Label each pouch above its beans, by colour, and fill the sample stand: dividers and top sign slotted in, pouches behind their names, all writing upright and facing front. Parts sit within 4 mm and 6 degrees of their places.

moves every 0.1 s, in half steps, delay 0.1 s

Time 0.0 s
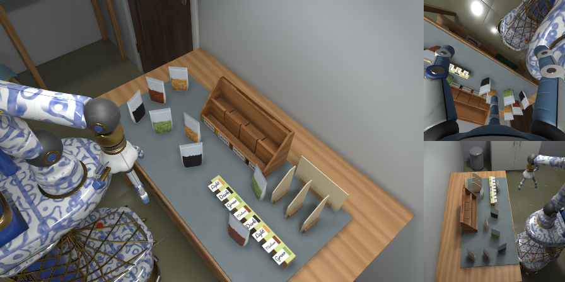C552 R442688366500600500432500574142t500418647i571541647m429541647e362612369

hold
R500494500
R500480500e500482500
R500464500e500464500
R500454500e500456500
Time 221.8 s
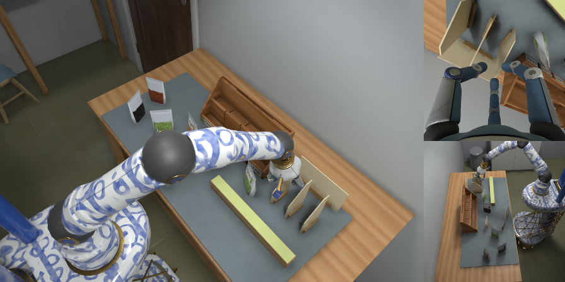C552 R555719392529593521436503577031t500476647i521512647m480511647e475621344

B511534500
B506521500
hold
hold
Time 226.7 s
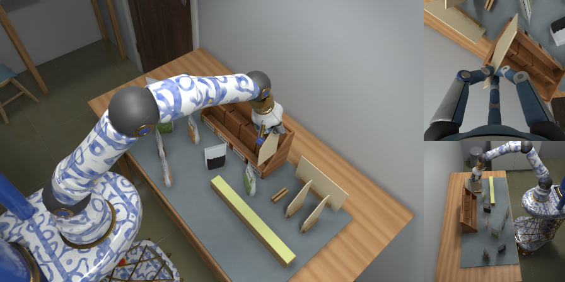C552 R542694421532592522433505574000t500491646i505504646m495504646e460612361

R427500601505504506500
R423510600505502506500
R420520593503502507500i475481477
R417526588501504506500
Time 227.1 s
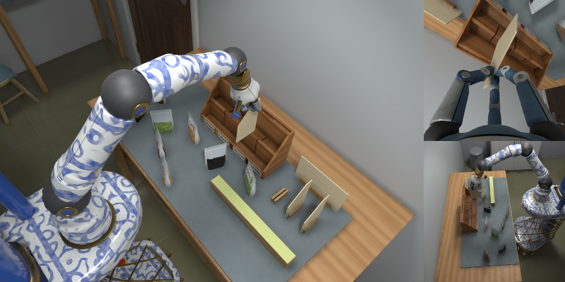C552 R526694443529593525435500576000t500491646i505504646m495504646e456612371

R417536588
R420546583502502501500
R434548573503502500500
R448546564502502497500
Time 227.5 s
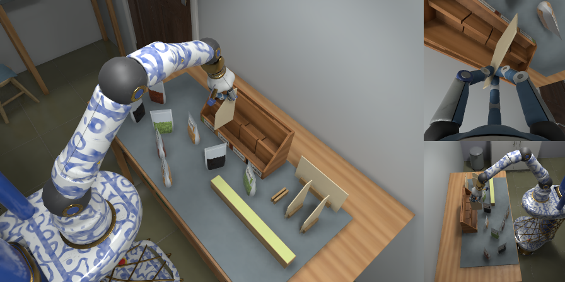C552 R508703461527593524437498577000t500491646i505504646m495504646e452614383

R464534548
R478522531502500497500
R491508513i475480477m524481478
hold
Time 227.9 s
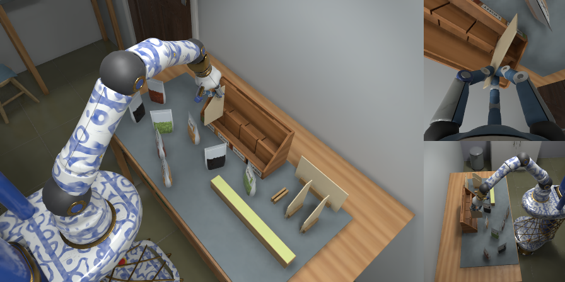C552 R502710470529592525437499578000t500491646i505504646m495504646e451617388

hold
R501500498
hold
hold
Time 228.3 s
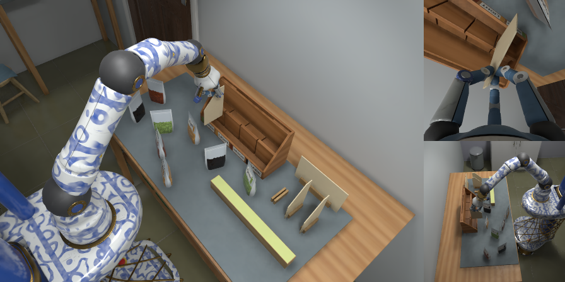C552 R501710471530592526437499578000t500491646i505504646m494504646e450617389

R505506503497502500500
R511512508i476480478
R511514508
R508510503
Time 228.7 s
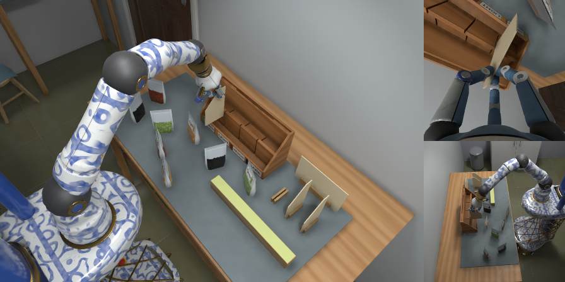C552 R503712472530592524438500578000t500491646i505504646m494504646e452619391

R504508501
R503508500
R503508500
R504510498
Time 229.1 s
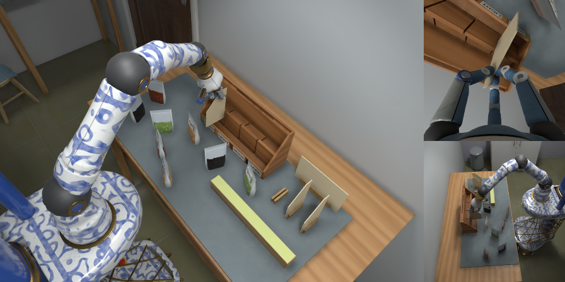C552 R504714472530592524438499578000t500491646i505504646m494504646e453620391

R504510498
R502510497
R501510498
R503508500
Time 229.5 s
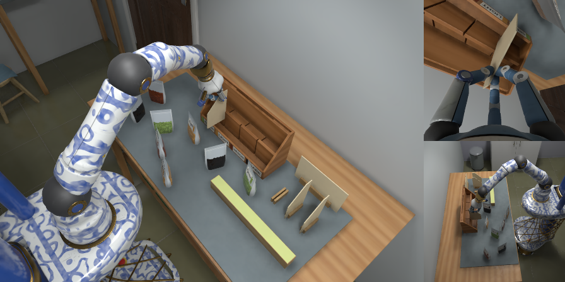C552 R504716471530592524438499578000t500491646i505504646m494504646e453621392

R503508500t500525483i477479478m523481479
R503508500
R503508502
R505504506
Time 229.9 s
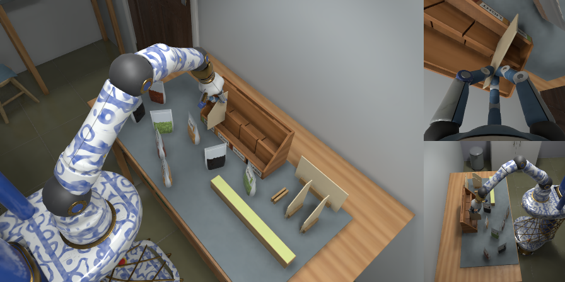C552 R505718472530592524438499578000t500491646i505504646m494504646e454621392

R504502505498500499500
hold
hold
hold
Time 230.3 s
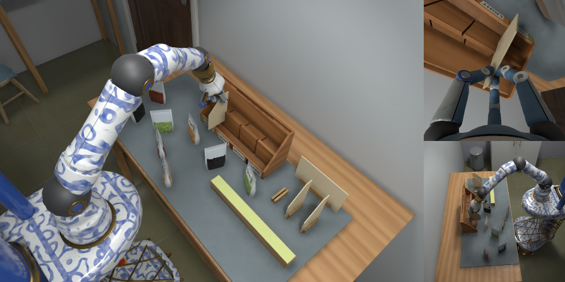C552 R506719472530592524438500578000t500491646i505504646m494504646e454623393

hold
R510500510
R522500518500500497500
R524502522
R522502520501500496500i478479479
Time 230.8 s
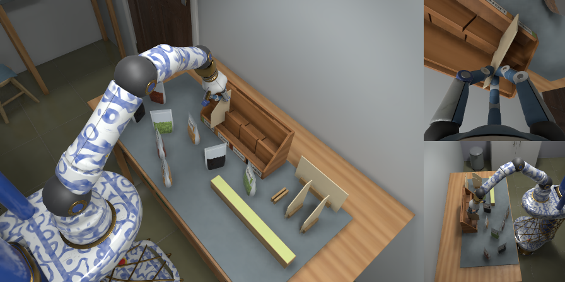C552 R509719476531592523438501578000t500491646i505504646m494504646e456626396

R522502518t500524484i472483475m527484476
R519504515502502497500
R511508508
R505514503501500498500
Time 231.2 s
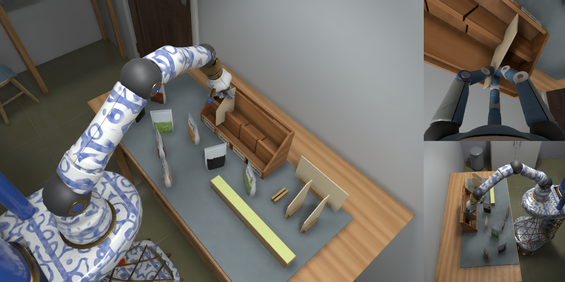C552 R513720479533591524439501579000t500491646i505504646m495504646e457630398

R502520501
R500524500
R498528499
R498528499
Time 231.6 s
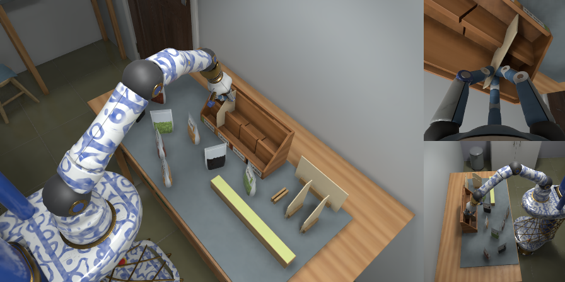C552 R513725479533591524438501579000t500491646i505504646m495504646e458631399

R500522500
R500514500
R498508499
hold
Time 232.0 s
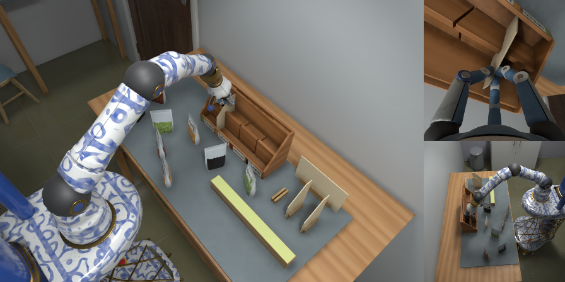C552 R513729479533591524438501579000t500491646i505504646m495504646e458633401

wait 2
R500500500t500513493i485490489m515491490
Rt500499500i499500500m501500500
Ri501500500m499500500
Rt500499500i501501500m499501500
R500500500t500499499i501501499m499501499
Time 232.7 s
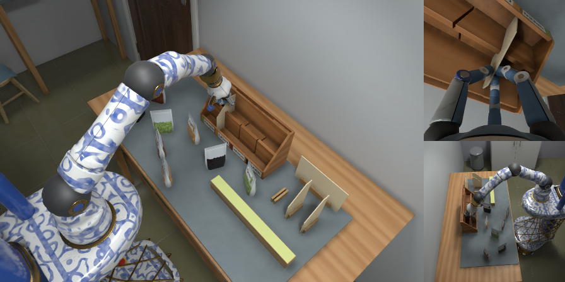C552 R513729479533591524438501579003t500489647i507506647m493506646e458633401

R498496499t500498499i502501499m498501499
R492480494t500491500i508504500m492503500
R489462488t500486500i513506501m488506501
R494458477t500490500m489505501
R504466463i508503500
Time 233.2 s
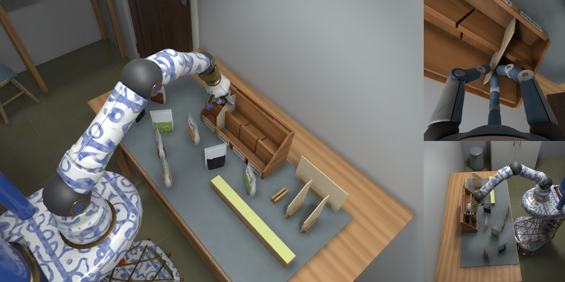C552 R511724477533591525438501579022t500478647i515510647m485509646e456628397

R522476440
R540484415501500498500
R554490399
R560494390
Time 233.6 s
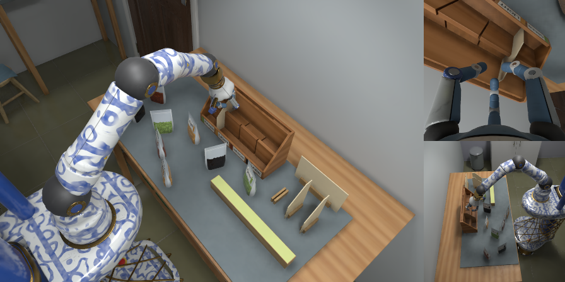C552 R517719462534590525438501579031t500476646i520512646m480512647e458620386

R562498387
R563500388
R563500388
R561500389
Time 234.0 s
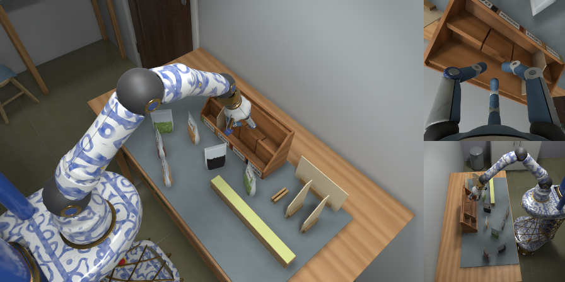C552 R531719438534590525438501579031t500476646i520512646m480512647e464618370

R561500389498500499500
R562502390
R561502391
R563502388
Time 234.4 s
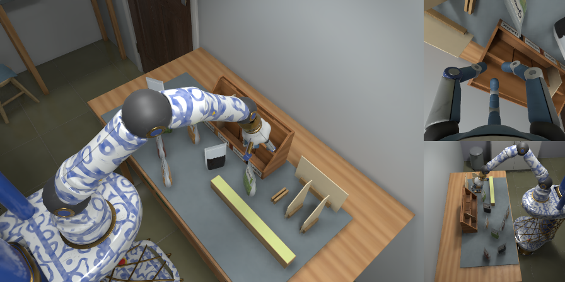C552 R545719414535590525438502579031t500476646i520512646m480512647e469619354

R566504388
R568508396498498499500
R566514412
R561518430
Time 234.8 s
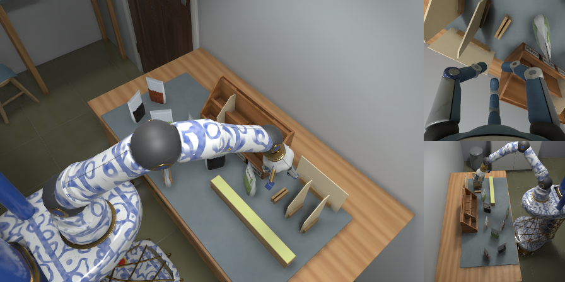C552 R558720393535590525438503578031t500476646i520512646m480512647e473624343

R545520453500500500500
R530514475
R514506490
R504502498
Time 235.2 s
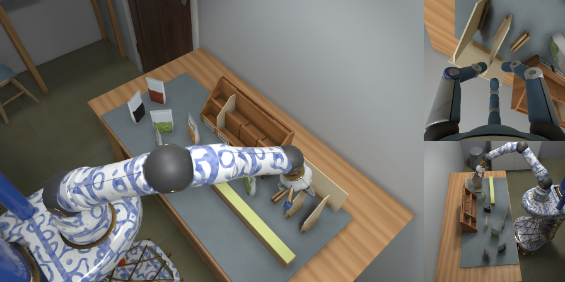C552 R568723382534591525437502578031t500476646i520512646m480512647e479632337

hold
hold
hold
R507516505t500504500i496498500m505497500
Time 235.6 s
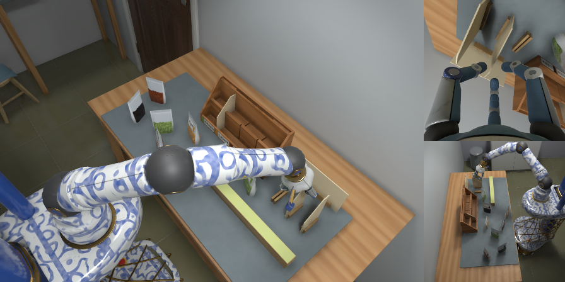C552 R569724381535591525437503578031t500476646i520512646m480512647e479633337

R514532508
R516538509t500504500
R511532508t500504500i496498500m505497499
R505518503t500504500i496498500m505497500
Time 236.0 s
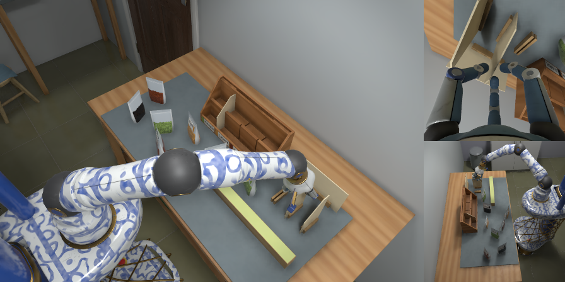C552 R571731383534591525437502578021t500481646i517510646m485509647e483638338

R502504501t500504500i496498500
Rt500504500i496498500m504498500
Rt500504500i496498500m505497500
Rt500504500i496497500m505497500
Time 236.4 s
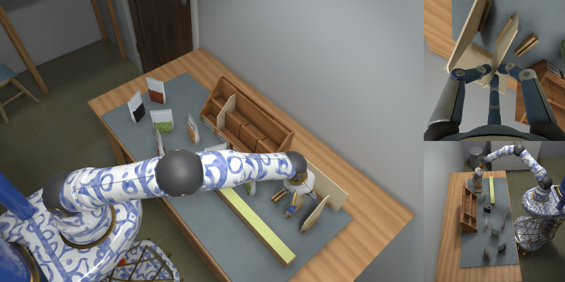C552 R572731383535590525437503578012t500485646i513508647m489506647e483639339

Rt500504500i496497500m505497500
Rt500504500i496497500m505497499
Rt500499500i496498500m501499499
Ri495497500
Rt500502499i498499499m503498498
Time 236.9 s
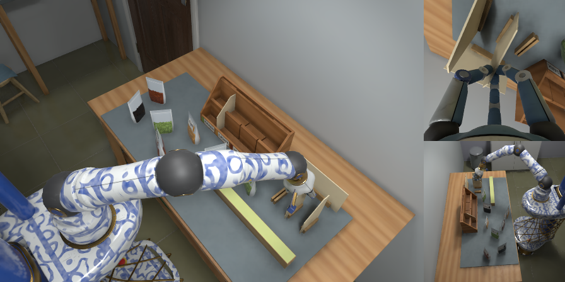C552 R572731383535590525437503578004t500487647i508505647m493504647e483639339

Rt500512495i488493492m514492492
Rt500521489i478487482m524486482
Rt500525485i472484475m530483475
hold
